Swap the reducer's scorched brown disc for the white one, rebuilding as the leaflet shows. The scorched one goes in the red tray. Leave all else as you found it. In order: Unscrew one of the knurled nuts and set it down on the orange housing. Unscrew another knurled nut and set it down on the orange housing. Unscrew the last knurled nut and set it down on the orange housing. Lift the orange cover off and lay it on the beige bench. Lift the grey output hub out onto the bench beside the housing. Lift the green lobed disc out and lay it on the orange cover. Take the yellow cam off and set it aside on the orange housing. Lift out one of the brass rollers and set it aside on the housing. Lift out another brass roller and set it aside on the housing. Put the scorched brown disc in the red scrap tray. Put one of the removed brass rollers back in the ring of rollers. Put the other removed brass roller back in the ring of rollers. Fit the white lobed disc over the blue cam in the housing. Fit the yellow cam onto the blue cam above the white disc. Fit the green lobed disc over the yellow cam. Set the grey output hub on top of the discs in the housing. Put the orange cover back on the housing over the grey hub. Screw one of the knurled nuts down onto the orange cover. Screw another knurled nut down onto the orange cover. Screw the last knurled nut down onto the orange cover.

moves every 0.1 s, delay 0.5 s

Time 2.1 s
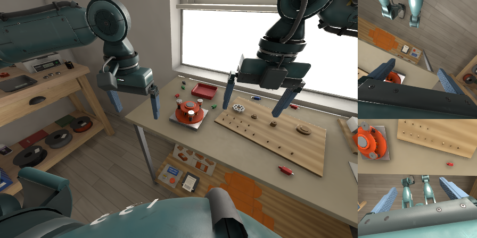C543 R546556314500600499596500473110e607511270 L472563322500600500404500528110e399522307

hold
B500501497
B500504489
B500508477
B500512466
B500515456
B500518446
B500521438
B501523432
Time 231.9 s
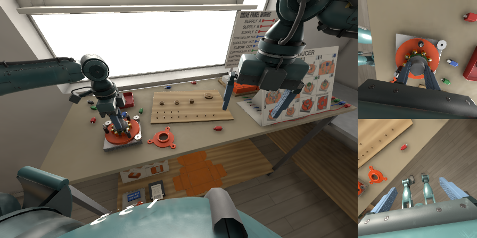C543 R546556314500600499596500473110e607511270 L445590340500600501481500598035e385531294

L500488500
L504477500500500500516
L510467499500501500500
L521468497500504500500
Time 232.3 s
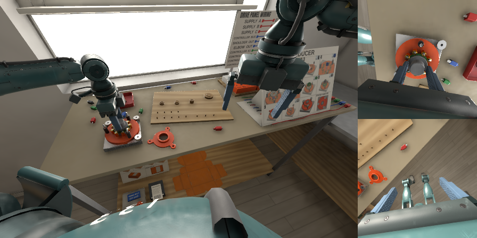C543 R546556314500600499596500473110e607511270 L445590340500600500481500598046e385531294

L534480495500508500500
L543491494500510500500e525482523
L546497494499510500500e529482524
L546499494500510500500
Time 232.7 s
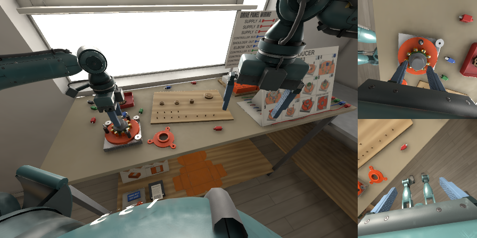C543 R546556314500600499596500473110e607511270 L447581339501600501481499598059e386528294

L546500493500510500500
L543505493500509499500
L537512495500508499500
L527519497500506499500e523500514
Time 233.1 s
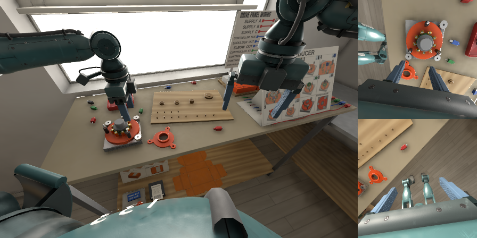C543 R546556314500600499596500473110e607511270 L464575337500600500494500600062e396521304

L516525498500503500500
L507528498
L502528499
L500526500
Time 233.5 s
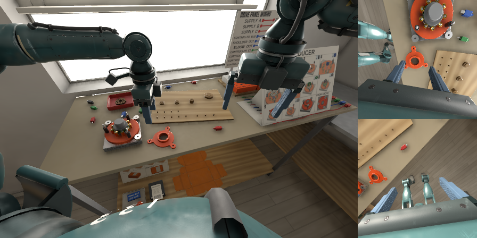C543 R546556314500600499596500473110e607511270 L483577334500600500508500600062e410518313

L500525500
L500522500
L499517500
L499511500
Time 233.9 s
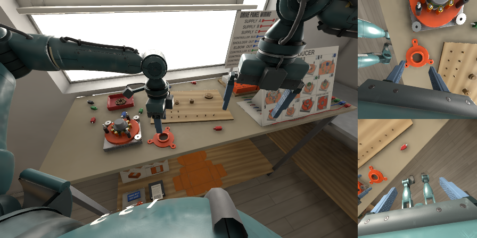C543 R546556314500600499596500473110e607511270 L487589333500600500511500599062e414521316

L500505500
hold
L500500500
hold
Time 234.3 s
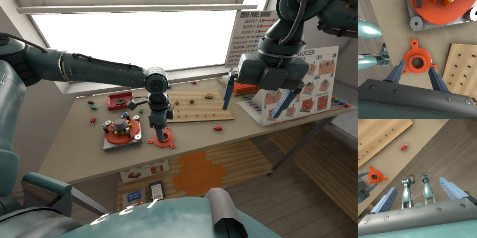C543 R546556314500600499596500473110e607511270 L487599333500600500511500599062e415526318

hold
L501503500e503498501
L502506500
L501510500
L500513499
L500509499
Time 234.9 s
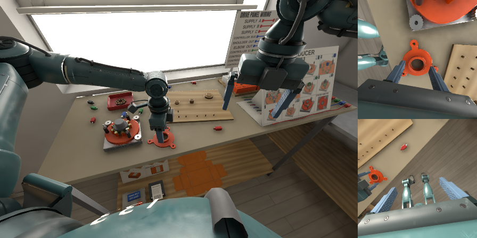C543 R546556314500600499596500473110e607511270 L487600333500600500511500599062e415527318

L500504500
hold
L500500500500501499482
hold
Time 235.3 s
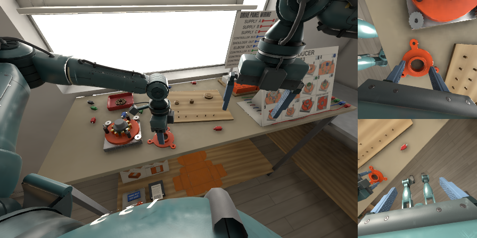C543 R546556314500600499596500473110e607511270 L488603333500600500511500599062e416528319

L500500500500500500500
hold
hold
hold
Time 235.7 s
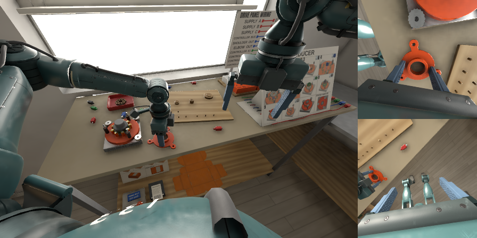C543 R546556314500600499596500473110e607511270 L488605333500600500511500599062e416528319

L500491500500500500494
L500481500
L500470500
L500464500e496483494
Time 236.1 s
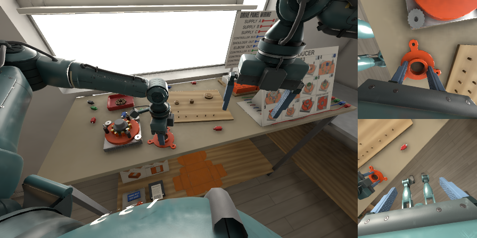C543 R546556314500600499596500473110e607511270 L488605333501600500511500599049e416529319

L500461501e498481494
L499460501e498484494
L492459502e492485491
L483461502e485488487
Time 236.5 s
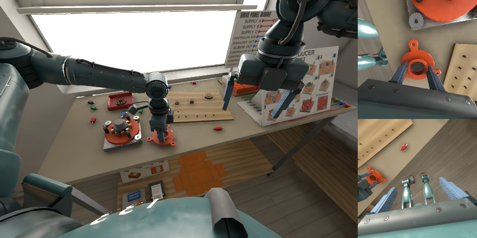C543 R546556314500600499596500473110e607511270 L487598333501600500511500599048e415526318

L470473504e475496483
L458488506e468505480
L453497507e465511478
L452500507e467514477
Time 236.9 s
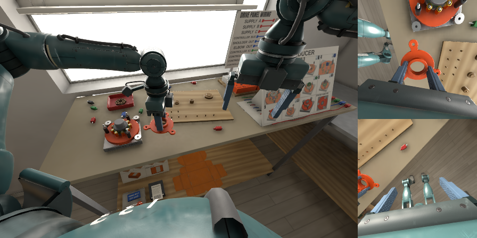C543 R546556314500600499596500473110e607511270 L486580333501600500512500599048e412518314

L452501507e470514476
L454503506
L461510505
L471518504
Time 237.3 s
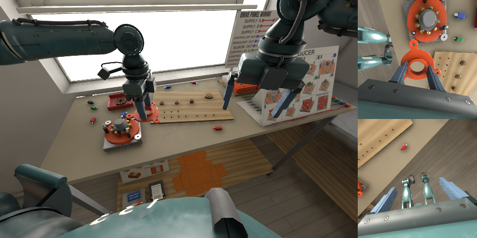C543 R546556314500600499596500473110e607511270 L470572336501600500512499599048e399519306

L482523503
L491524501
L497516500
L500506500
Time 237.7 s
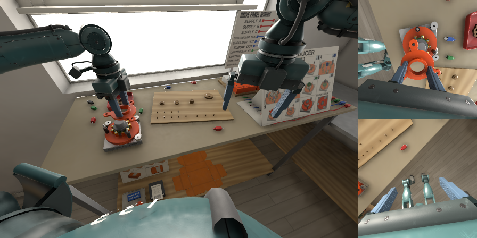C543 R546556314500600499596500473110e607511270 L450574339501600500512499599048e387526296

L501502500
hold
hold
hold
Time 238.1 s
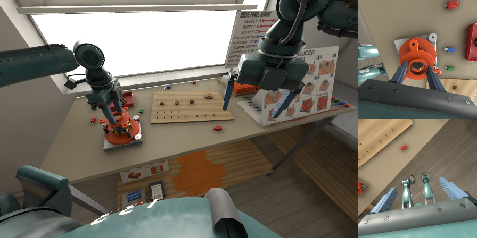C543 R546556314500600499596500473110e607511270 L445583339501600500512500599048e385530293

hold
L500501500
L500502500
L500503500
L499504500
L499505500
L500505500
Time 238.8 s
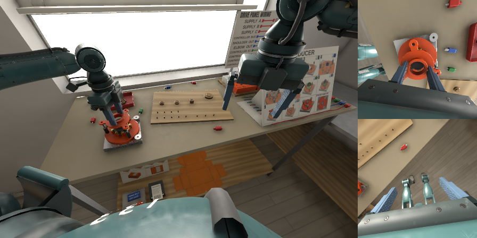C543 R546556314500600499596500473110e607511270 L445584339501600500511499599048e385530293

L501505500
L500505500
L500505500
L500504500
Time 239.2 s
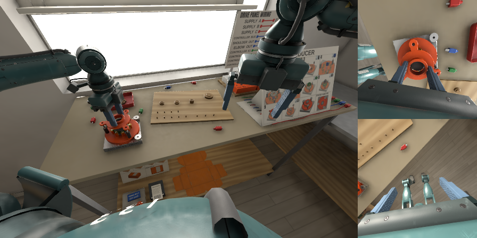C543 R546556314500600499596500473110e607511270 L445586340501600500511499599048e384531293

L500504500
L500505500
L500504500
hold
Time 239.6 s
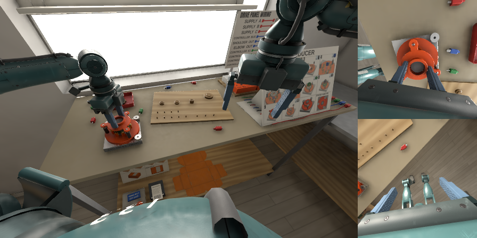C543 R546556314500600499596500473110e607511270 L445588340501600500511499599048e384532294

hold
hold
L500500500500500500510
hold
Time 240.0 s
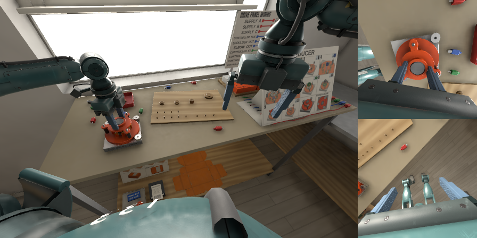C543 R546556314500600499596500473110e607511270 L445590340500600500511500599048e385532294

hold
hold
L500496500
L500488500
L502482499500496500475
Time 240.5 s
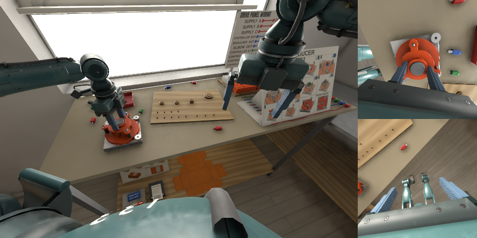C543 R546556314500600499596500473110e607511270 L445590340501600501511499599058e384532294

L504481498500488500500
L507484496499476500500
L508491496499464501500
L509496496500457501500
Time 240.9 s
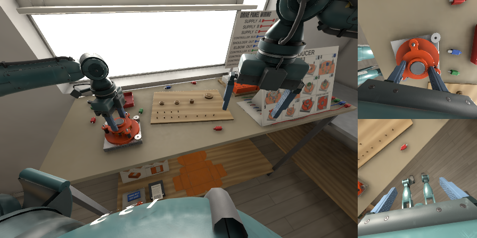C543 R546556314500600499596500473110e607511270 L445588340501600501511499599058e384532293

L509499495500455500500e504494503
L510500494500454500500e504493503
L510499494500453500500e504496504
L511500494500452500500e503497504
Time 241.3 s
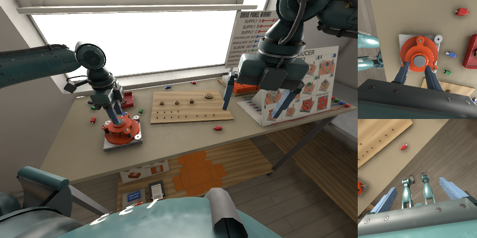C543 R546556314500600499596500473110e607511270 L448581338500600500477500597033e386530295

L511500494500453500500e505495505
L511500494500453500500e505494504
L511500495500452500500e504495504
L511500495500452500500e505496505
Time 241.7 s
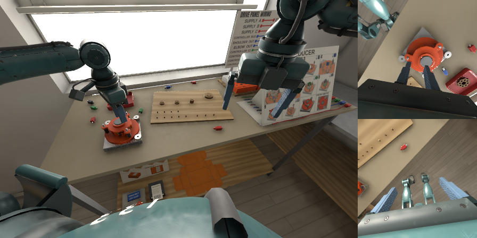C543 R546556314500600499596500473110e607511270 L452581336500600500420500560033e387527296

L510500494500454499500e506495504
L509501495500454499500
L508502496500454500500
L508507496500460500500
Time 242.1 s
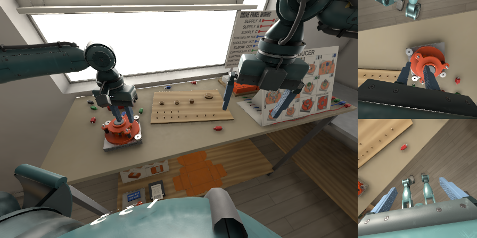C543 R546556314500600499596500473110e607511270 L457581333500600500400500493033e389525298

L508514495500471500500
L506521496500483500500
L503525499e502504504
L500524500e502504503
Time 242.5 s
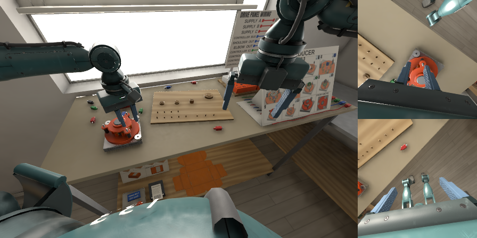C543 R546556314500600499596500473110e607511270 L461581331500600500428501431033e391524300

L500520500500500499500e501505502
L500513499
L500506500500500500500
hold
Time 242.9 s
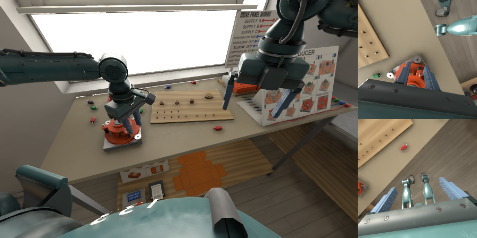C543 R546556314500600499596500473110e607511270 L463590330500600500451501413033e393525302

L500500500
hold
hold
hold
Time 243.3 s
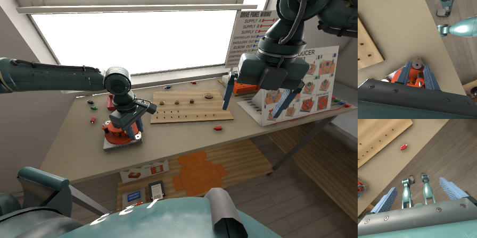C543 R546556314500600499596500473110e607511270 L463596330501600500451501413033e393526303

L500504500
L500509500
L500512500
L500511500
L500506500
L500502500
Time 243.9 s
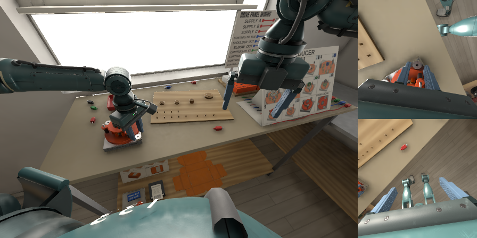C543 R546556314500600499596500473110e607511270 L463596330501600501451501413033e393527303

hold
L500500500500500500486
hold
hold
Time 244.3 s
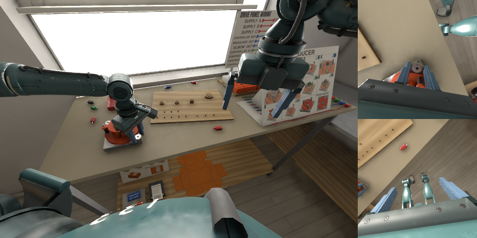C543 R546556314500600499596500473110e607511270 L463600330501600500451501413033e394528304

hold
hold
L500500500500500500494
hold
hold
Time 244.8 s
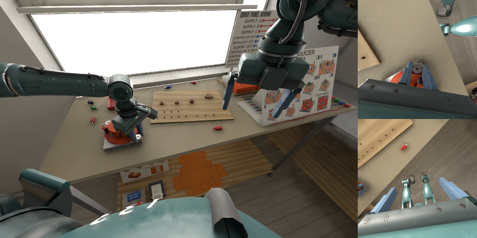C543 R546556314500600499596500473110e607511270 L463600330501600500451501413024e394528304

L500492500
L500483500
L500475500
L500471500
L500473500
L500478500500499500500
L497484501500495500500e499492496
L492490501500490500500
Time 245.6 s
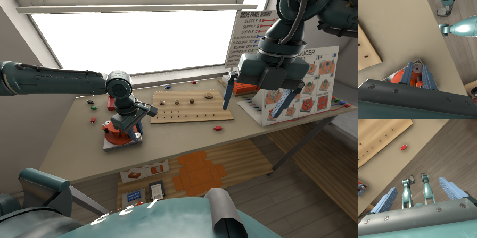C543 R546556314500600499596500473110e607511270 L463596330501600500451501413024e393526303

L486495500500482500500
L483499500500477500500
L485504500500480501500
L490507500500486501500
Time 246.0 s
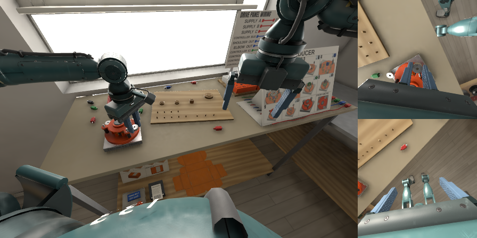C543 R546556314500600499596500473110e607511270 L463585329501600501453501412024e392523301

L495506500499493500500
L498503500
L500501500500500500500
hold
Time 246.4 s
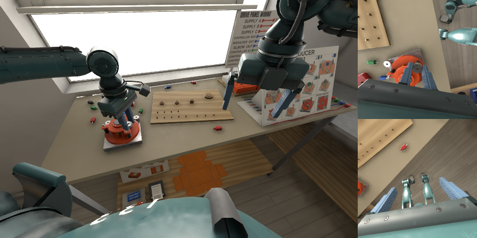C543 R546556314500600499596500473110e607511270 L457583330501600501478501402024e388525297

L500501500
hold
L500500500
hold
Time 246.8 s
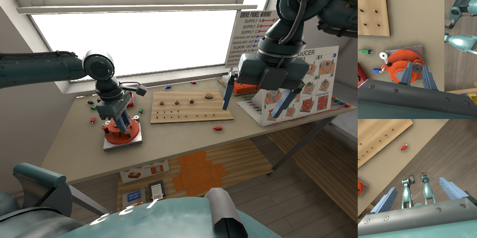C543 R546556314500600499596500473110e607511270 L455585330501600500487500401024e387526296

hold
hold
L500501500
L499503500
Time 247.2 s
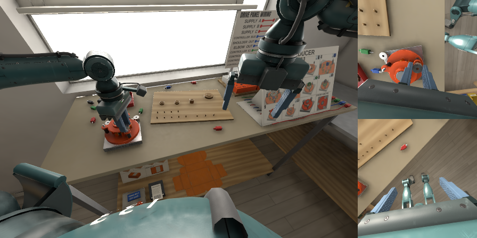C543 R546556314500600499596500473110e607511270 L455585330501600500487500401024e387526296

L499504500
L500504500
L500504500
L500506500
L500505500
L500503500
hold
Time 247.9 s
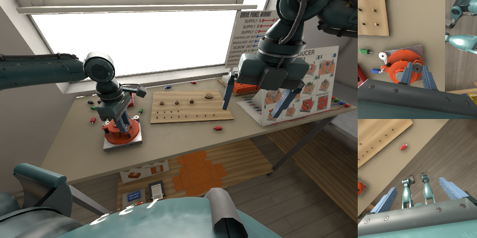C543 R546556314500600499596500473110e607511270 L455586330501600500487501401024e387527296

hold
L500502500500521500500
L499502500500543500500
L499502500500552500500
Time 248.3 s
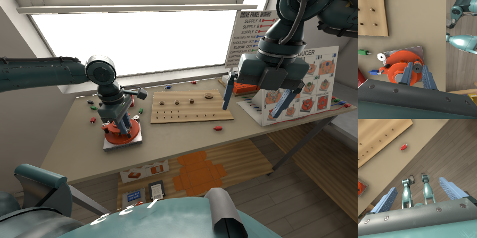C543 R546556314500600499596500473110e607511270 L455588330501600501487501401024e387527296

L500502501500553500500e501499501
L500502501500553500500
L500502501501553500500
L500502501501553500500
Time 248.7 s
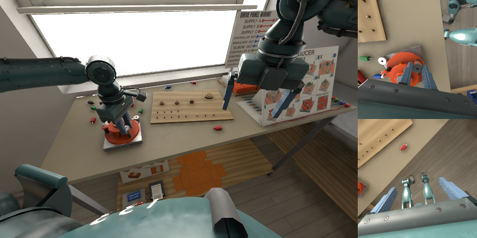C543 R546556314500600499596500473110e607511270 L455588330501600500458501409024e387528296

L500502501500552500500e500499500
L500502501500552500500
L500502501500553500500
L500502501500553499500
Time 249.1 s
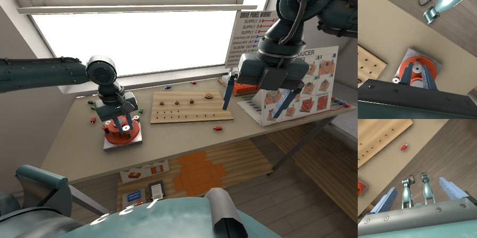C543 R546556314500600499596500473110e607511270 L455588330500600500406500466024e387528297

L500502501500553499500
L500502501500553500500e500498500
L500502501500553500500
L500502501500553500500
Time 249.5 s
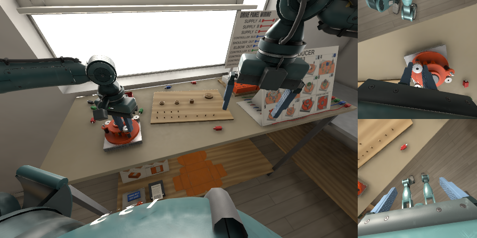C543 R546556314500600499596500473110e607511270 L455588330500600500409500542024e387529297

L500502500500552500500
L500502500500552499500
L500502500500553499500e501499500
L500502500500553500500
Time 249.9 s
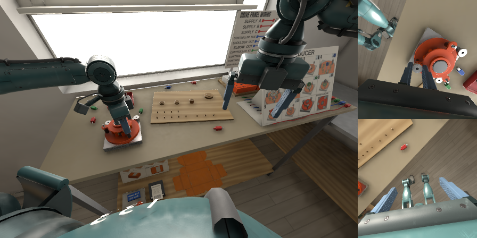C543 R546556314500600499596500473110e607511270 L455588330500600500466500594024e387529297

L500502500500553500500
L500502500500553500500
L500502500500553500500
L500502500500553499500e501499500
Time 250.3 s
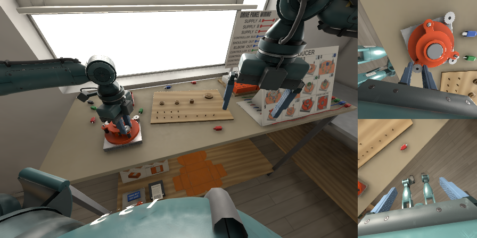C543 R546556314500600499596500473110e607511270 L455588330501600500542500591024e387530296

L500502500500553499500
L500502500500553500500
L500502500500552500500
L500502500500552500500
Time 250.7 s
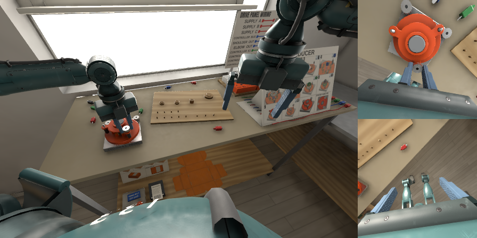C543 R546556314500600499596500473110e607511270 L455588330500600500594500534024e387531297

L500502500500549500510e500500500
L500502500500530499508
L500502500500506500500
L499500500500478500500
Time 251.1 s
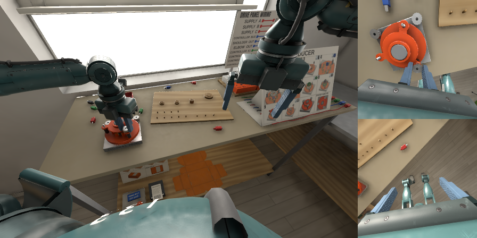C543 R546556314500600499596500473110e607511270 L455588330500600500591500458024e387531297

L500499500500457500500
L500500500500447500500e499498499
L500500500500446500500
L500500500500446500500
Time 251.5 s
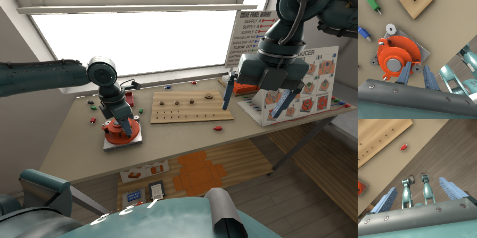C543 R546556314500600499596500473110e607511270 L455589330500600500564500423032e387531297

L500500500500445500500e501497500
L500500500500445500500
L500499500500446500500
L500500500499446500500
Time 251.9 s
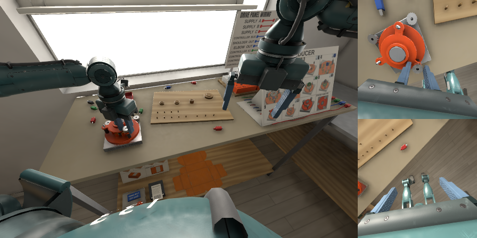C543 R546556314500600499596500473110e607511270 L455589330500600500599500484032e387531297

L500500500499446500500e500499500
L500500500500446500500
L500500500500446501500
L500501500500445501500e501498501
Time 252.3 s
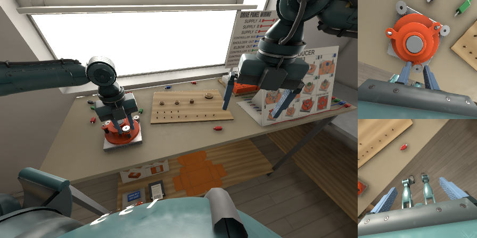C543 R546556314500600499596500473110e607511270 L455589330501600500579499561032e387530296

L500500501500445500500
L500500500500446500500e501497500
L500500500500446500500
L501500500500446500500
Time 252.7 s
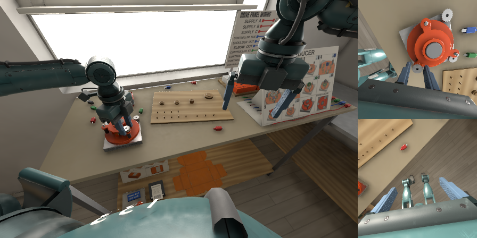C543 R546556314500600499596500473110e607511270 L455589330501600500509500600032e387530296

L500500500500446500500e499498499
L500500500500445500500
L500499500500445500500
L500500500500446500500e500499500
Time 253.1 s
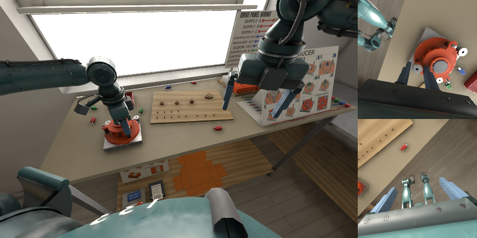C543 R546556314500600499596500473110e607511270 L455589330500600501434500575032e387529296

L500500500500446500500
L500500500500446500500e499497499
L500500500500446500500
L500500500500445500500
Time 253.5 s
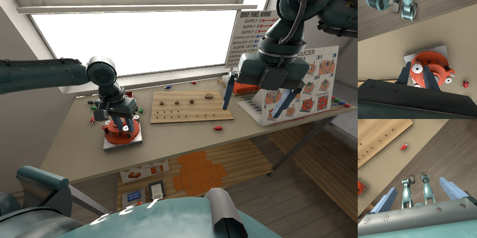C543 R546556314500600499596500473110e607511270 L455589330500600501400500503032e387529297

L500500500500445500500e499498499
L500500500500446500500
L500500500500450500488
L500500500500468500500
